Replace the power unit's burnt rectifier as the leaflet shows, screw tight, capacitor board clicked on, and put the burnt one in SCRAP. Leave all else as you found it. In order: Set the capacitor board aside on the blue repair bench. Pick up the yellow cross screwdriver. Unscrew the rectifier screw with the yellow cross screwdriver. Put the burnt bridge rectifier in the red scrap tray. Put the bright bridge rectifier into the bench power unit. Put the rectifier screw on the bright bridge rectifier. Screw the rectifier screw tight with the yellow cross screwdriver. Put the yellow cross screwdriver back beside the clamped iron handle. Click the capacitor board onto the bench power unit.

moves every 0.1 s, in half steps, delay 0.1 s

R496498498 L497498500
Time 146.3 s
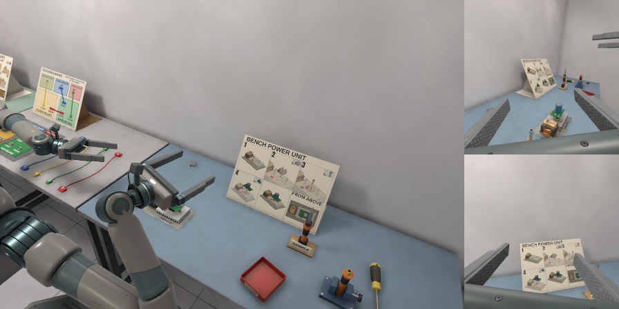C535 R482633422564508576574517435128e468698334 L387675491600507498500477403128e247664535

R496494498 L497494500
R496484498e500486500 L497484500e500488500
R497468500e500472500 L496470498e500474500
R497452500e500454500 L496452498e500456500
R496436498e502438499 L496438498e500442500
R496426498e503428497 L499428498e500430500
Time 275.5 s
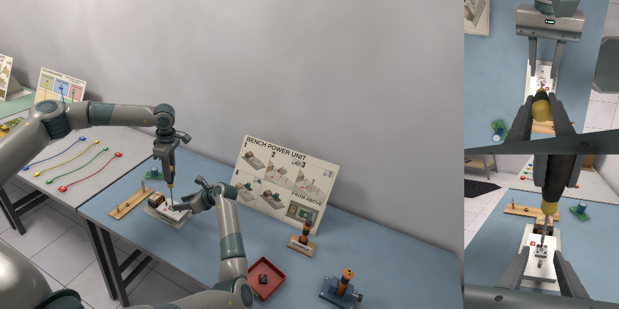C535 R457716462431561539549500587048e512699355 L451685466501600500496500400029e367613445

L499498498500340500500
L499498498500338500500e512482492
L500496500500338500500
L500496500501338502500
L499496498500340500500
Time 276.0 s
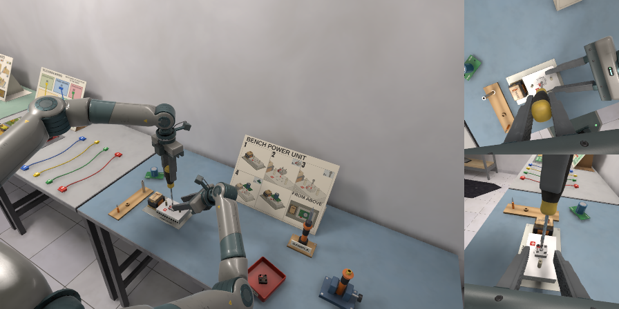C535 R457716463431561539549500587048e512699355 L451685466500600500580500440029e368610444

L499498498501340502500
L497496500500340500500e515478490
L497498500500344500500
L497498500500382500500
L497496500500428500500
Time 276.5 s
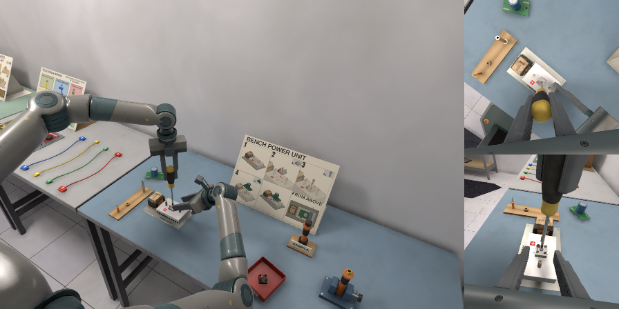C535 R457716463431561539549500587048e512699355 L451685466499600500588501548029e370605442

hold
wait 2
L497498497
hold
hold
L497502497
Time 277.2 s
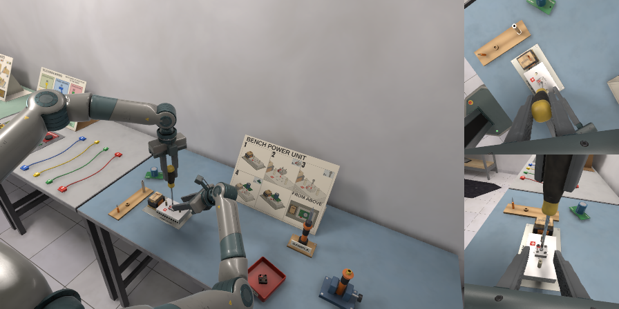C535 R457716463431561539549500587048e512699355 L451685466499600500580501560029e370604442

L497506497
L497512497
L496516498
L497514500500508500500
L497510497500522500500
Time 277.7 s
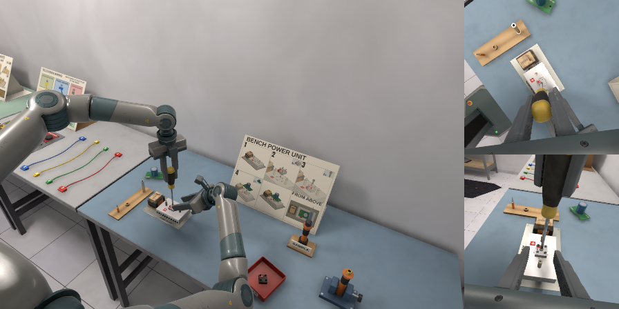C535 R457716462431561539549500587048e512699355 L451686466500600500581500559029e370605442

L497508497500560500500
L497508497500602500500
L497508497500636500500
L497508497500654500500
L497508497500662500500
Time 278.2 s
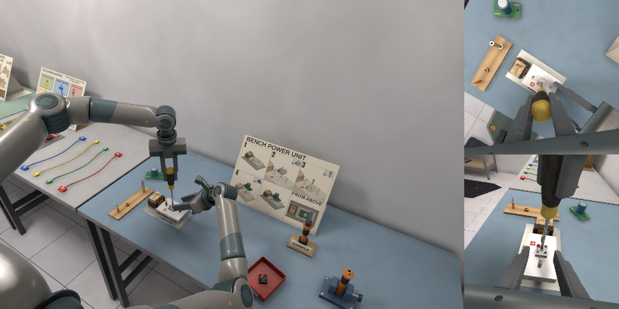C535 R457716462431561539549500587048e511699355 L451686466500600501600500500029e369608444

L496508495500664500500
L496508495498664501500e495528507
L496508495498664501500e498528507
L495508497498662501500e498530507
L495508497498660501500e498530507
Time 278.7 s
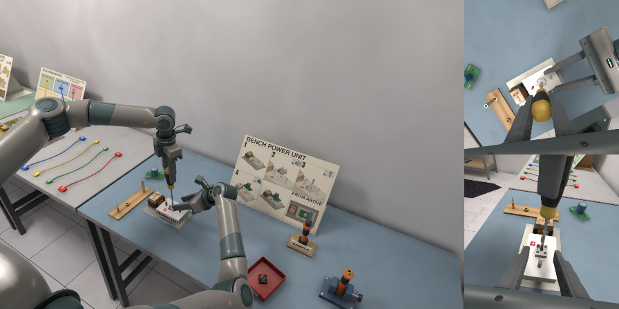C535 R457716462431561539549500587048e511699355 L451686466501600502546501411029e367612445

L495508497498658501500e500528506
L495508497498658501500
L495508497498656501500
L493508498498656501500
L494508500498656501500
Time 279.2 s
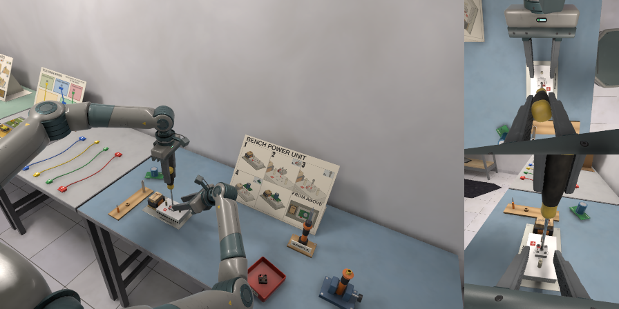C535 R457716462431561539549500587048e511699355 L451686466501600501447502415029e366616446

L494510500498656501500
L494510500500656503500
L496510498500658503500
L496510498500658503500
L497510500500656503500e511514498
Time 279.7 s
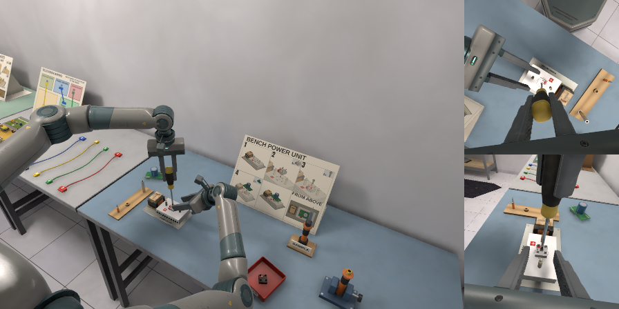C535 R457716462431561539549500587048e511699355 L450686466501600500400501503029e366619447

L497508500500656503500e511514498
L497506500500656503500
L497504500500644503500
L497498500500602503500
L496492498500552503500
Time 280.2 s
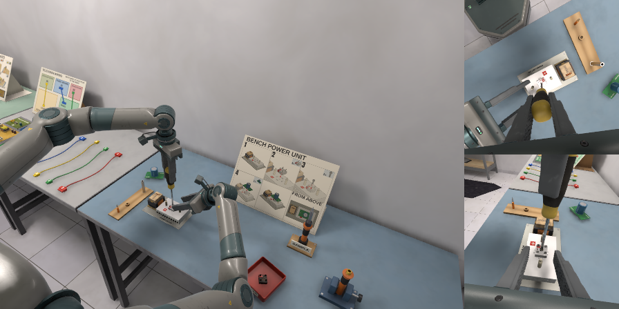C535 R457716463431561539549500587048e511699355 L451686466500600499446501584029e367621447

L496488498500506500500
L495484497500466500500
L495486497500422500500
L496490495500388500500
L497496497500364500500
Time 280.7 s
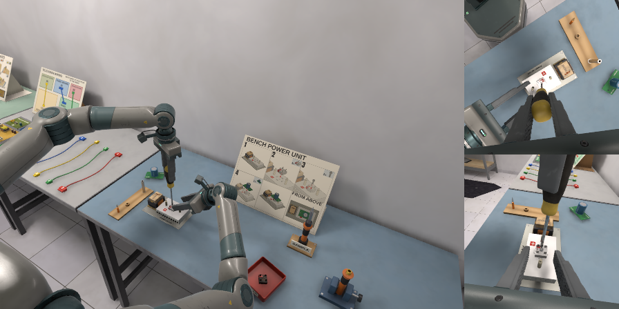C535 R457716462431561539549500587048e512699355 L450685466500600499433501574029e367620447

L497498497500354500500e503488497
L497498497500350500500
L499498496500348500500
L499496496500346500500
L499496496500346500500
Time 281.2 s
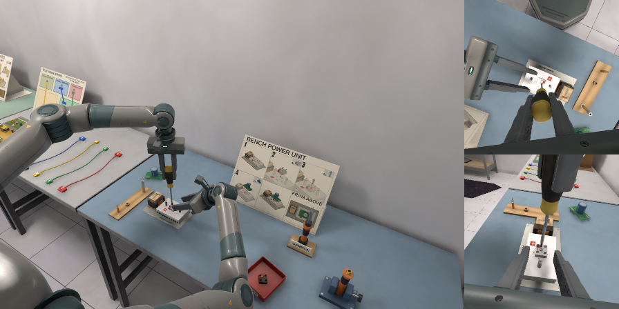C535 R457716462431561539549500587048e512699355 L450685466500600500403500476029e367617446

L499496496500344500500
L500498497500342500500e503486495
L500498497502340499500
L500498497502340499500
L500498497502340499500
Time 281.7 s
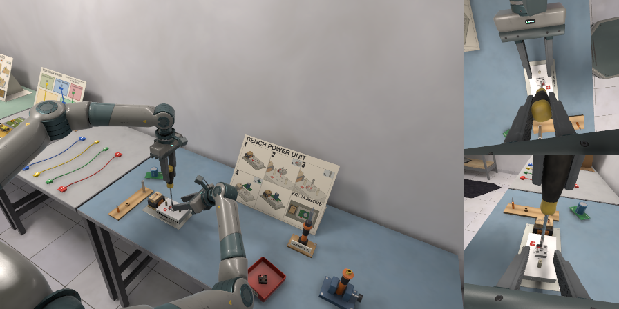C535 R457716463431561539549500587048e512699355 L450685466500600500463500407029e367614446

L499498498500340500500
L499498498500340500500e512482492
L500498500500338500500
L500496500502338499500
L500496500502338499500
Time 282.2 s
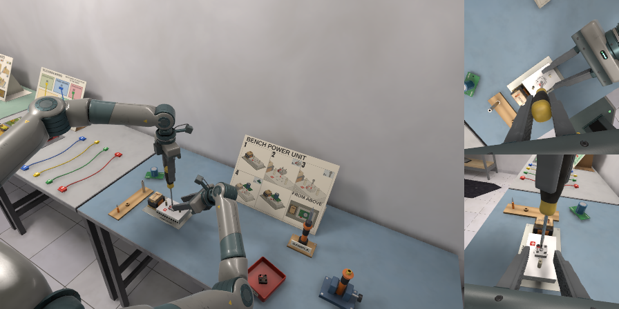C535 R457716463431561539549500587048e512699355 L451685466500600500564500423029e368611445

L499498498500340500500
L497496500500340500500e516476488
L497496500500338500500
L497496500500342500500
L497496500500378500500
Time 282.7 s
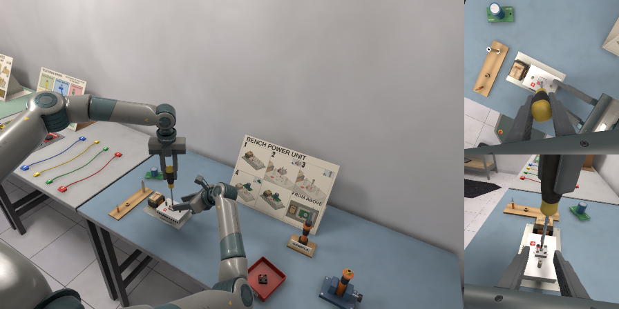C535 R457716463431561539549500587048e512699355 L451685466499600500595500530029e370604442

L499498498500424500500
hold
hold
hold
hold
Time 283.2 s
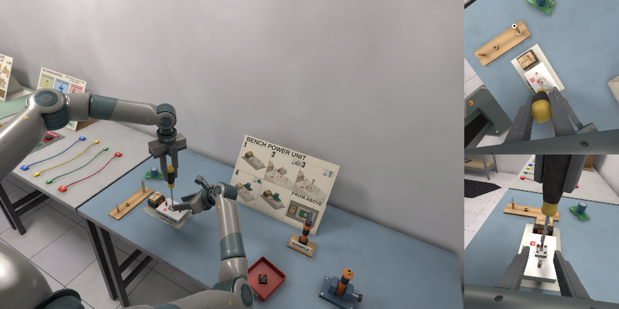C535 R457716463431561539549500587048e512699355 L451685466499600500580501560029e370603442

L496500498
L496504498
L496512498
L499516498
L499512498500508500500
L497508497500524500500
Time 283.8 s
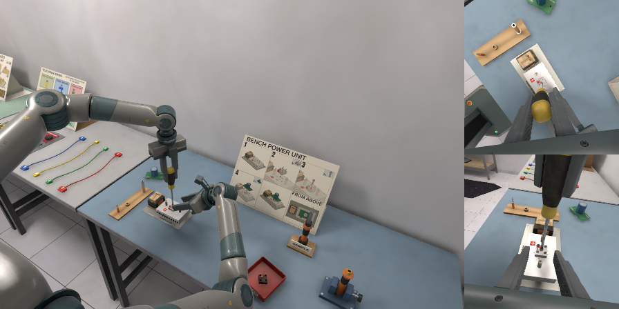C535 R457716462431561539549500587048e512699355 L451686466500600500580500560029e370604442

L497506497500566500500
L497506497500608500500
L497506497500640500500
L497506497500656500500
L496506495500662500500
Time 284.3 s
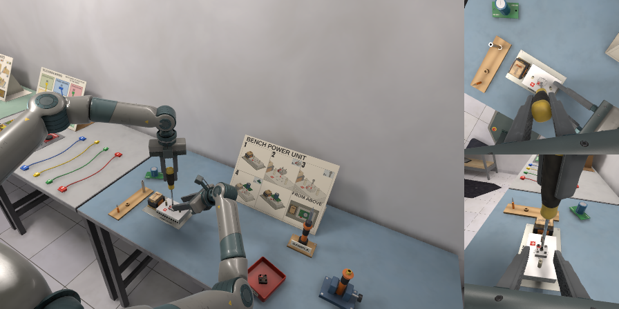C535 R457716462431561539549500587048e511699355 L451686466500600501600500497029e369607443

L496506495500662500500
L495506497498664501500e497530508
L495506497498664501500
L495506497498662501500
L495506497498660501500
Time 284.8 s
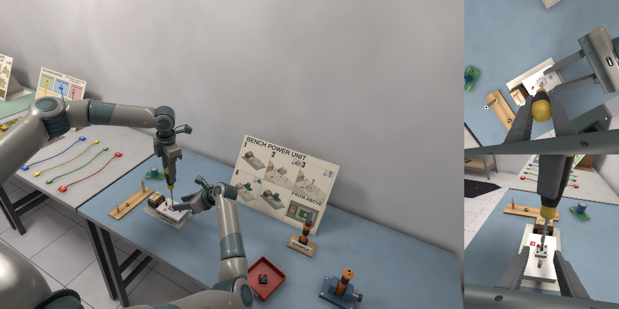C535 R457716462431561539549500587048e511699355 L451687466501600501544501410029e367612445

L495506497498658501500
L493508498498656501500
L493508498498656501500
L494508500498656501500e505526503
L494508500500656503500e510524502
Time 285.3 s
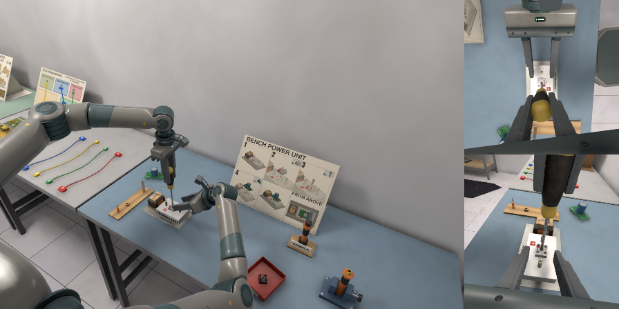C535 R457716462431561539549500587048e511699355 L450687466502600501445501416029e366616446

L494508500500656503500e511520501
L496508498500658503500
L494508500500658503500
L494508500500658503500
L496508501500656503500
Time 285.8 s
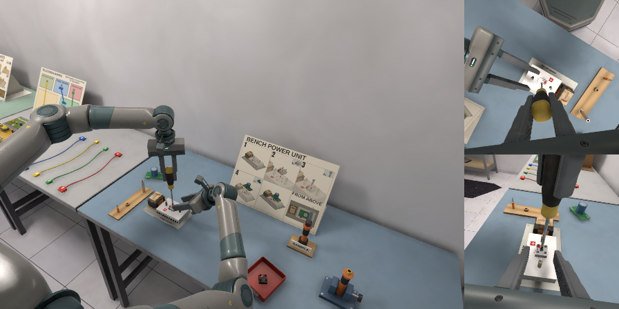C535 R457716462431561539549500587048e511699355 L450687466501600500400501495029e366618447

L496506501500656503500
L497504500500656503500
L497502500501640502500
L496496498501596502500
L496490498501548502500
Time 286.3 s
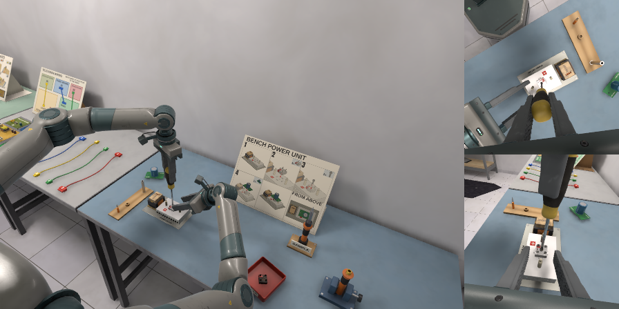C535 R457716463431561539549500587048e511699355 L451687466500600499446501584029e367621447

L496486498501502502500
L496484498501462502500e507488496
L496486498501416502500e507486496
L497492497500378500500e505484496
L497496497500354500500
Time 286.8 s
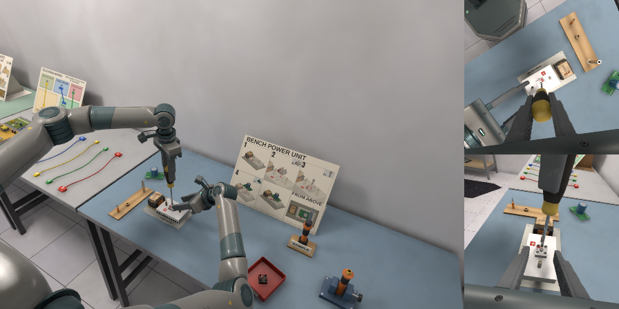C535 R457716462431561539549500587048e512699355 L450685466500600500432500573029e367620447

L497498497500344500500
L497496497500342500500
L497496497500340500500
L499496496500340497500
L499498496500340497500
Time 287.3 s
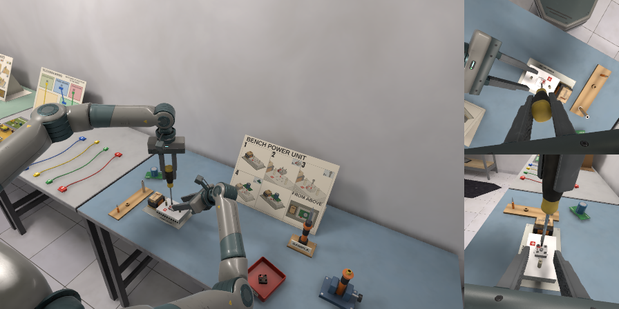C535 R457716463431561539549500587048e512699355 L450685466500600500405500468029e367616446

L499498496500340500500e506482495
L497498497500338500500
L500496497500338500500
L500496497500338500500
L500498497500340500500
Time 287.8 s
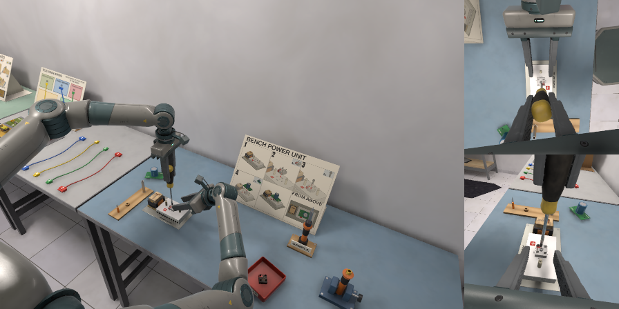C535 R457716462431561539549500587048e512699355 L450685466500600500483500401029e367612445

L500498497500340500500
L499498498502340499500
L499496498502338499500
L499496498500338500500e513478491
L500498500500338500500
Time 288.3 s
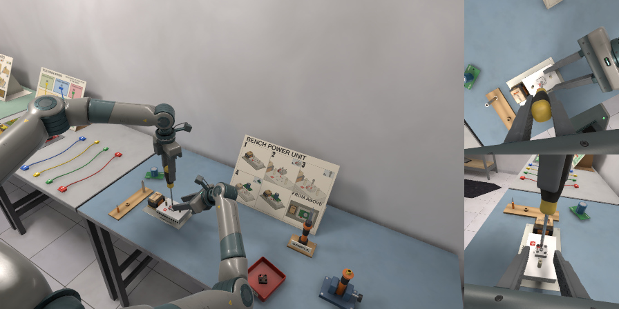C535 R457716463431561539549500587048e512699355 L451685466500600500572500430029e367610444

L500498500500338500500
L500498500500340500500
L497498500500340500500
L497496500500356500500
L497496500500400500500
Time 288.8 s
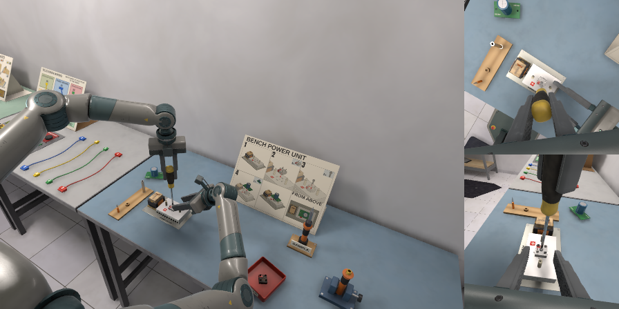C535 R457716463431561539549500587048e511699355 L451685466500600500595500530029e369605443

hold
hold
hold
hold
L497498497500498500500
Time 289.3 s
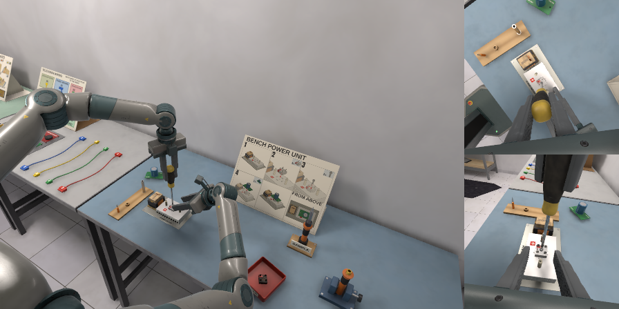C535 R457716463431561539549500587048e511699355 L451685466500600500580500560029e370603442

hold
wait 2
L499502498
L499506498
L497512497
L497516497500502500500
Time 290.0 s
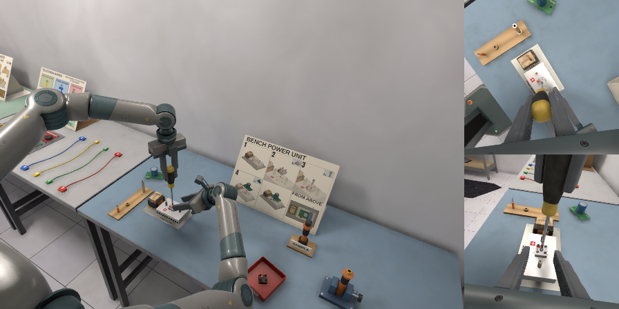C535 R457716462431561539549500587048e511699355 L451685466500600500580500560029e370603442

L497514497500510500500
L497508497500526500500
L497506497500566500500
L497508497500606500500
L497508497500638500500e501526507
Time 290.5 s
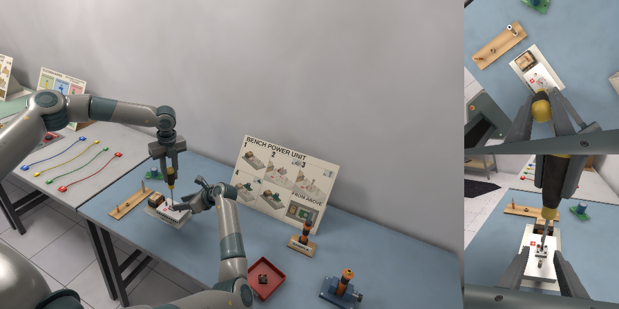C535 R457716462431561539549500587048e511699355 L451687466500600501590500544029e370605443

L497508497500654500500
L497508497500662500500
L497508497500664500500
L497508497498664501500
L495508497498664501500
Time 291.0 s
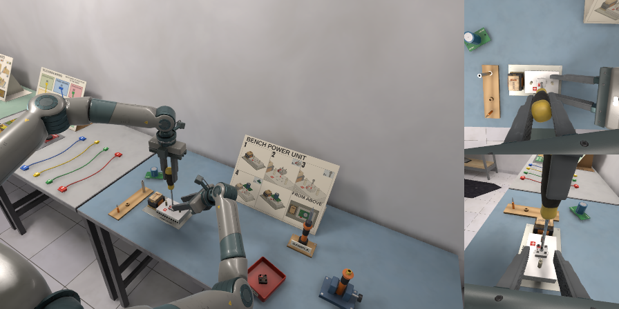C535 R457716462431561539549500587048e511699355 L451687466500600501584501446029e369609444

L495508497498662501500
L495508497498660501500
L495508497498658501500
L494508500498656501500e502528506
L494508500498656501500e504524505
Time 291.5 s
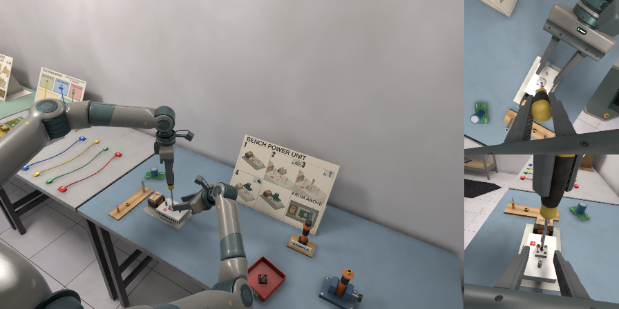C535 R457716462431561539549500587048e511699355 L451687466501600501504501400029e367613445

L494508500498656501500
L494508500498656501500
L494508500498656501500
L494508500498658501500
L494508500498658501500
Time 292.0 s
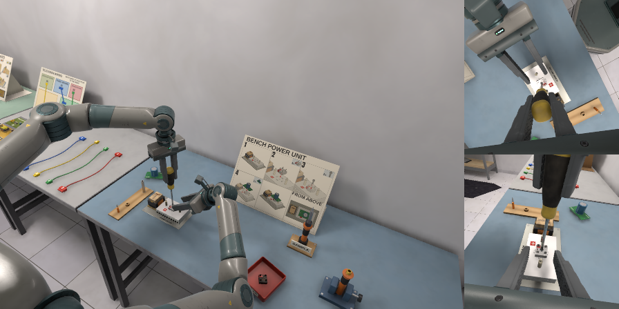C535 R457716462431561539549500587048e511699355 L451687466501600500411501455029e367617446

L496508498500656503500
L496508498500656503500
L497508500501656502500
L497506500501656502500e510512499
L497502500500640500500
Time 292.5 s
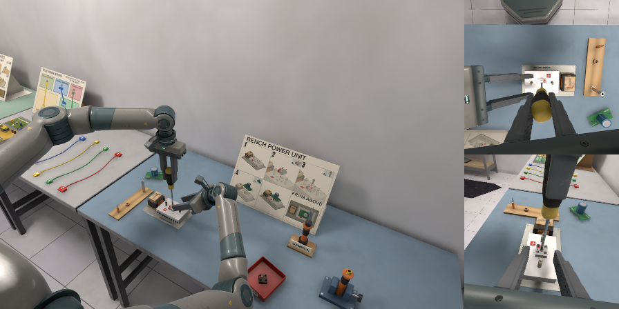C535 R457716462431561539549500587048e511699355 L451687466500600500411500545029e367620447

L497496500500598500500
L497490500500548500500
L496486498501502502500
L496484498501460502500
L495486497501416502500
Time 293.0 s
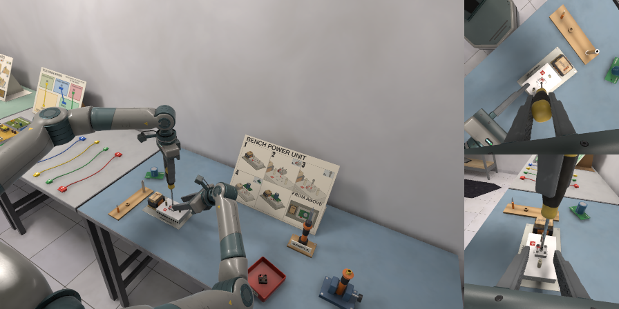C535 R457716463431561539549500587048e512699355 L451686466500600500449500586029e367619446

L497492497500380500500
L497496497500356500500
L497498497499344498500
L499498496499340498500e503488497
L497498497500340500500
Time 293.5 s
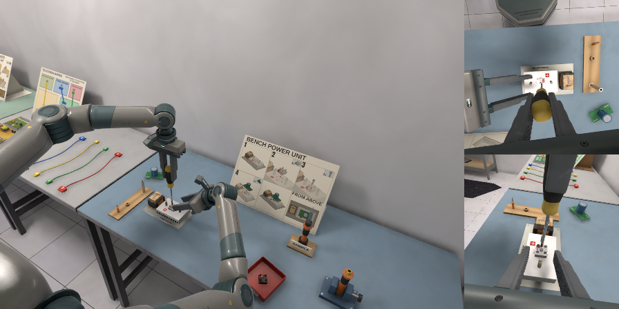C535 R457716463431561539549500587048e512699355 L450685466500600499402500521029e367618446

L499496496500340500500
L499496496500340500500
L499498496500340500500
L499498498502338499500
L499498498502338499500e506482495
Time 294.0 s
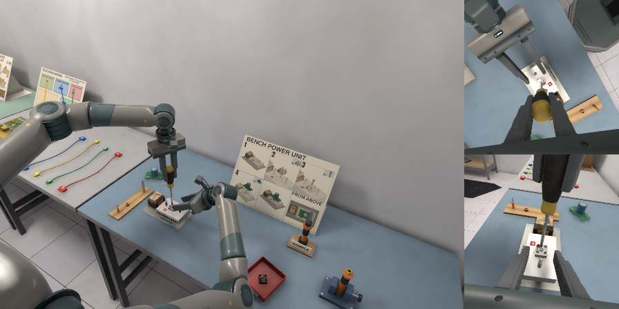C535 R457716462431561539549500587048e512699355 L450685466500600499435500424029e367614446

L499496498502338499500
L500496497500340500500
L500498497500340500500
L500498500500340500500
L499498498500338500500
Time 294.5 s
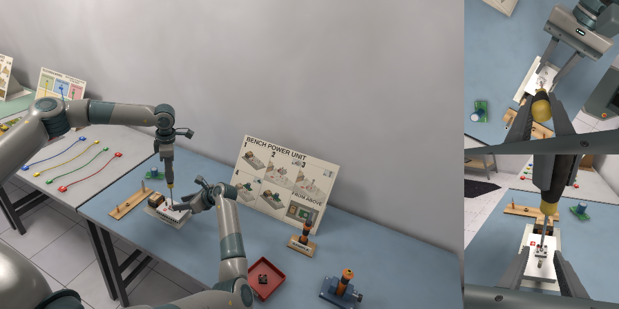C535 R457716462431561539549500587048e512699355 L451685466500600500536500407029e368610444

L499498498500338500500e513478491
L499496498500338500500
L499496498500338500500
L499496498500340500500
L497498500501340502500
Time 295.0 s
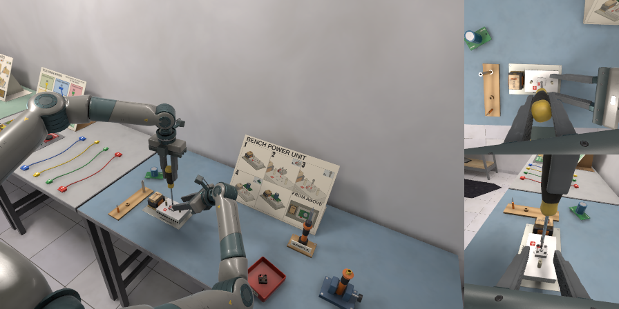C535 R457716462431561539549500587048e511699355 L451685466500600500599500488029e369605443

L497498500501356502500
L497498500501400502500
hold
hold
hold
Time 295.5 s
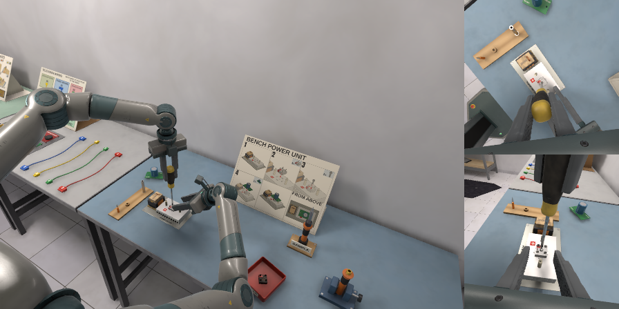C535 R457716462431561539549500587048e511699355 L451685466499600500581501558029e371602441

hold
hold
L499502498500498497500
L499506498
L497512497
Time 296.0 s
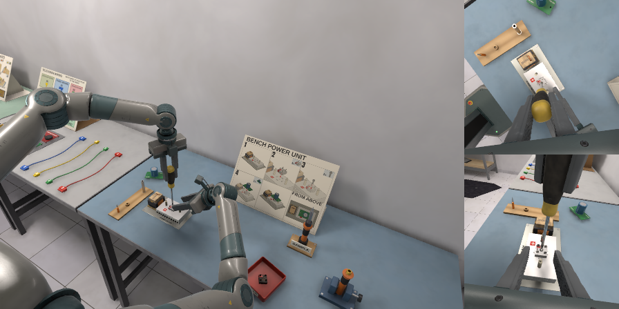C535 R457716462431561539549500587048e511699355 L451685466500600500580500560029e370603442

L497516497500502500500
L497512497500510500500
L499508498500526500500
L499508498500566500500
L497506497500608500500e501524507
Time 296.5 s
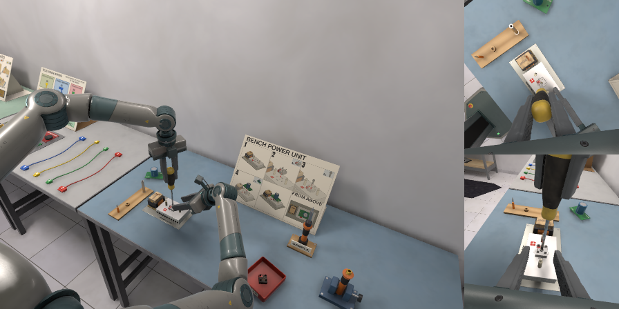C535 R457716462431561539549500587048e511699355 L451687466500600500584500554029e370604442

L497508497500640500500
L498508494499654498500
L496508495499660498500
L496508495499662498500
L496508495497664500500
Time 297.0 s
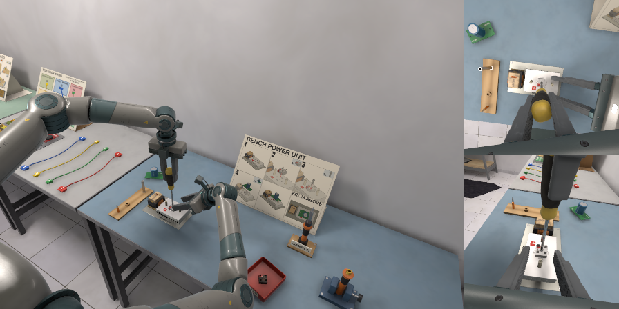C535 R457716462431561539549500587048e511699355 L451687466500600501594500466029e369607443

L496508495498664501500
L496508495498664501500e502528506
L495508497498664501500
L495508497498662501500
L495508497498660501500
